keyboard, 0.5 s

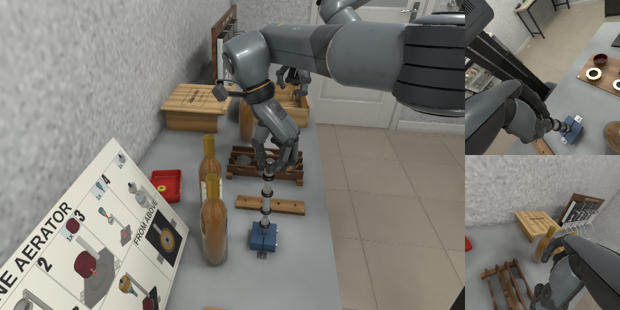R 165 350 868, -23 97 -12, -45 1 89, 23, tips 17 19 108, 26 74 109, 6 44 75, -13 40 66. L 75 382 555, -16 98 8, -87 -18 45, 6, tips 19 -38 123, 24 -56 123, 6 -64 124, -14 -43 56. Camera 616, 0 54 84, 100 -1 0

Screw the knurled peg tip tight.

R> w1 x1 L> a1 w1 e37 x6
